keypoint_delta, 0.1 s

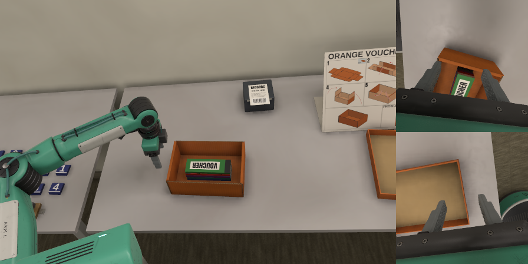R 566 952 534, 0 100 0, -15 0 -99, 57. L -255 904 676, 0 100 -1, 0 1 100, 72. Base. Camera 1070, -10 76 64, 99 14 0

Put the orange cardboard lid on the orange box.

R492521502500499500498499500 B500500500
